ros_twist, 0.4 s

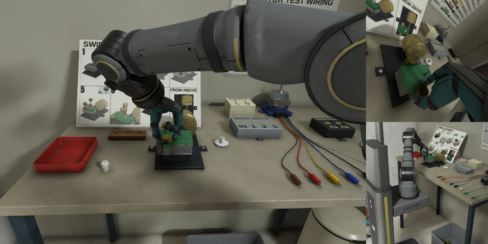R 395 317 939, 1 0 -100, 55 -83 0, 17, tips 13 18 104, 13 60 106, 5 37 62. Base. Camera -33 319 1179, 90 -8 -42, -7 -100 4

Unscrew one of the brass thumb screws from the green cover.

twist: {linear: {x: 0.000, y: 0.000, z: 0.000}, angular: {x: 0.00, y: 0.00, z: 0.00}}
gripper: {position: 0.009}
thumb: {thumb_x: -0.001, thumb_y: 0.008, thumb_z: 0.000}
index: {index_x: 0.000, index_y: -0.016, index_z: -0.001}
middle: {middle_x: 0.000, middle_y: 0.000, middle_z: 0.000}
cmd_vel: {linear: {x: 0.000, y: 0.000}, angular: {z: 0.000}}
